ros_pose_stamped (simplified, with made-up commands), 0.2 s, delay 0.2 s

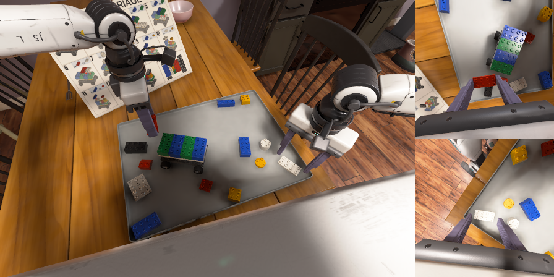R 315 -313 810, 0 0 -100, 84 55 0, 72. L 492 58 872, 0 0 -100, -100 -4 0, 62. Base. Head -14 57. Camera 138 -17 1290, 53 -13 -84, -24 -97 0
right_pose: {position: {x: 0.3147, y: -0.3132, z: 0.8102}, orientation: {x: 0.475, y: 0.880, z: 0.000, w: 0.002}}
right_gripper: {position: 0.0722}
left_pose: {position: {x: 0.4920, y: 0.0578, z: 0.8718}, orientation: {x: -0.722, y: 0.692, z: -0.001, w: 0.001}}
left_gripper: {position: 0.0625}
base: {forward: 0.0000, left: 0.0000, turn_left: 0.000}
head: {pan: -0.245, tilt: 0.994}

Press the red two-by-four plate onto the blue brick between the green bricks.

right_pose: {position: {x: 0.3148, y: -0.3133, z: 0.8102}, orientation: {x: 0.475, y: 0.880, z: -0.001, w: 0.002}}
left_pose: {position: {x: 0.4476, y: 0.0197, z: 0.8725}, orientation: {x: -0.614, y: 0.789, z: 0.000, w: -0.003}}
left_gripper: {position: 0.0528}
base: {forward: -0.0001, left: 0.0000, turn_left: 0.000}
